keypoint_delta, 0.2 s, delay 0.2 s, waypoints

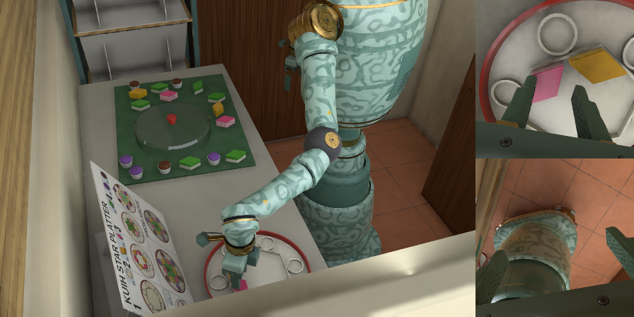R 229 1041 1610, -1 100 -1, 56 1 83, 110. L 4 984 657, 0 100 0, 32 0 95, 41. Base. Camera 1034, 0 67 74, 100 0 0

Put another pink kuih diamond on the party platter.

R499499500502503501502499501 L494487587518500502482500500 B500500499
